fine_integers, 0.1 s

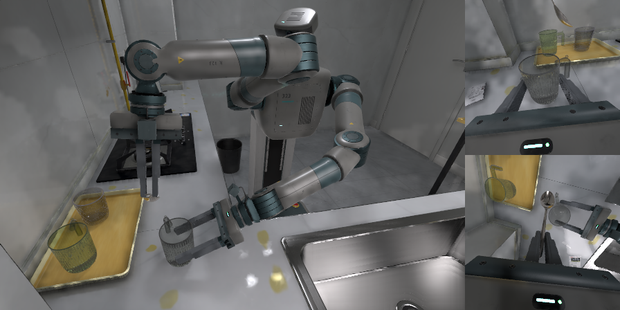R 588 -555 1057, 23 -13 -96, -8 99 -15, 12. L 575 -513 853, 5 -94 -35, -100 -6 0, 82. Camera 1007 -451 1379, -84 16 -51, 19 98 0
58833,-55490,105743,-1356,29066,-2085,1168,57455,-51277,85332,15183,-14299,10532,8206

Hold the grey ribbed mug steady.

60952,-52938,106636,25,27369,-1894,29,57440,-51280,85361,15182,-14292,10537,7316
